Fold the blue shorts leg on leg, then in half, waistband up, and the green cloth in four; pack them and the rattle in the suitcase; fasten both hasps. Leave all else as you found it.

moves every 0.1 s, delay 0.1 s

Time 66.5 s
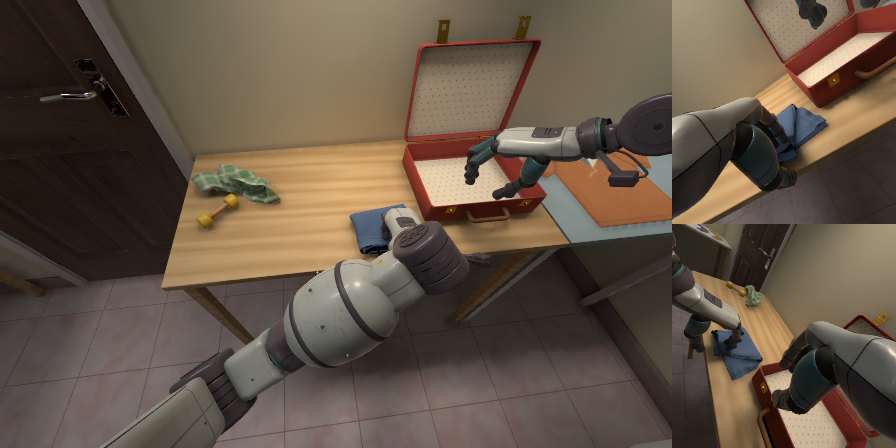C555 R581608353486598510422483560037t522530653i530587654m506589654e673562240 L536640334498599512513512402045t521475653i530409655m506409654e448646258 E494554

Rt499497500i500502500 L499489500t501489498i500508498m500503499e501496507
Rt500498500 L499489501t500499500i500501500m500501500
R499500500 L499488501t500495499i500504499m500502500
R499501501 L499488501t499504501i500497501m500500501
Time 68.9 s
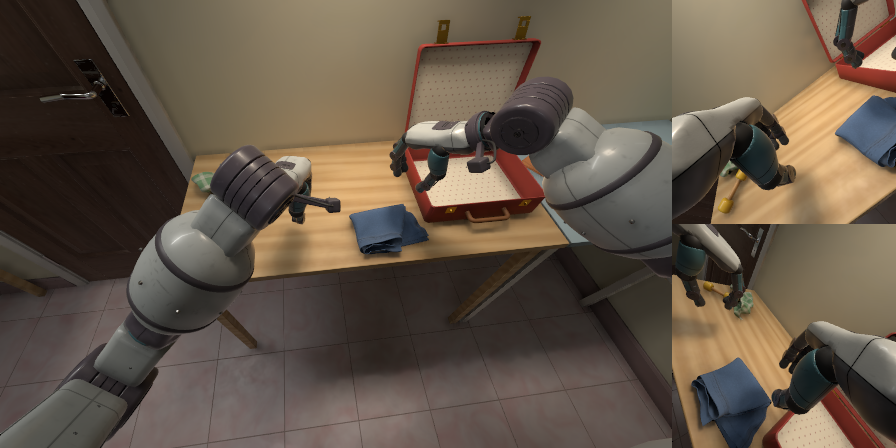C555 R538611361492599509433488574040t522528653i530589654m506589654e644600274 L476616346500599514497514401040t521472653i530412655m506412655e399634254 E494554

R462503507500503499500 L454496512500502500500
R465503507499503499500 L457498512500502500500
R466503507499503500500 L460499512500503500500
R467504506499503500500 L463500512500503500500
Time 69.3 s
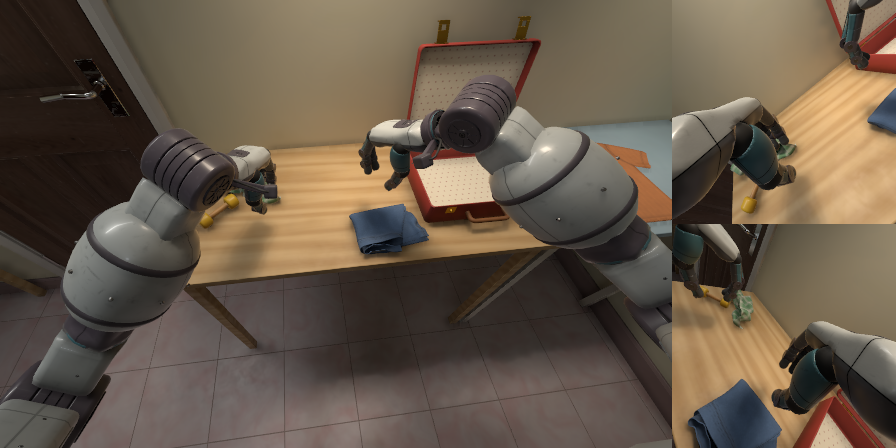C555 R522612363493600507437490577040t522528653i530589654m506589654e629607285 L456614350501599513493513401040t521472653i530412655m506412655e386629248 E494554

R468506506499503499500 L465500512500503500500
R468506507499503499500 L466500512499504500500
R468507507499503499500 L467501512499504500500
R468508507500503499500 L468502513500503500500
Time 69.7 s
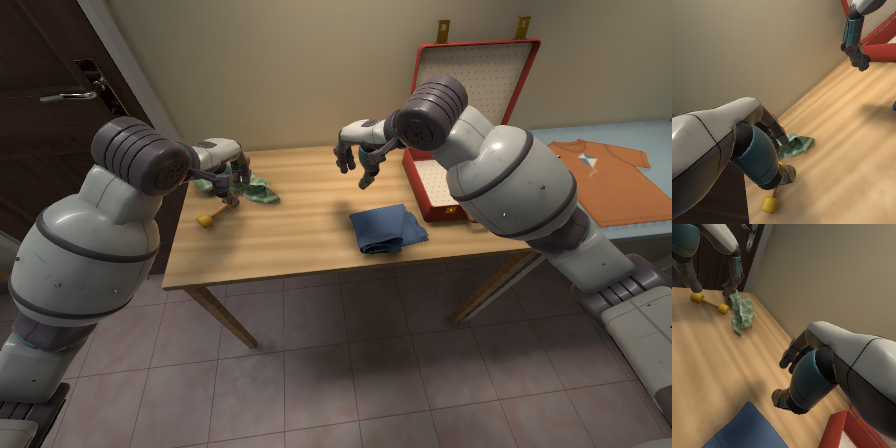C555 R508615366495600505440493580040t522528653i530589654m506589654e615612293 L441614355501599512487512402040t521472653i530412655m506412655e377624243 E494554

R469509507500503499500 L469502513500503499500
R470509507499503499500 L470502513499503500500
R470510507499503499500 L471502513499503500500
R471511507499503499500 L472502513500503500500
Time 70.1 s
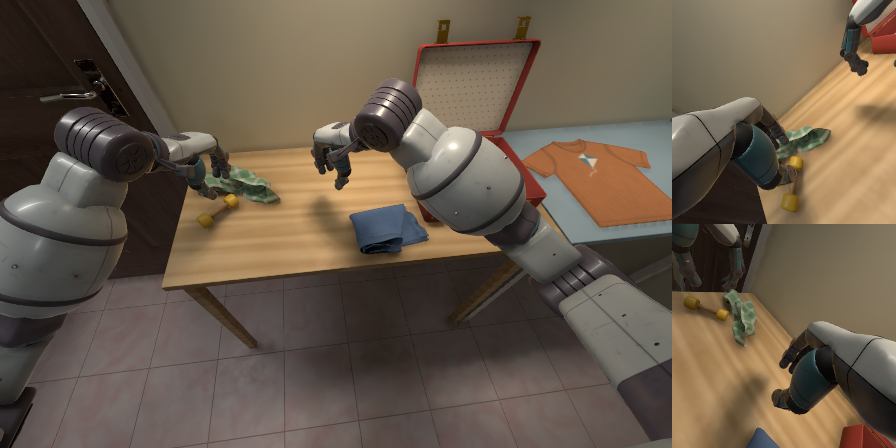C555 R494618369496600504444495583040t522528653i530589654m506589654e602615299 L428615361502599511482511402040t521472653i530412655m506412655e372619241 E494554

R472511506 L472502512500503500500
R473509506500502500500 L474502512500502500500
R474510507500503499500e476502509 L476503512500502500500
R474510507500503499500e477501509 L476503512500503500500
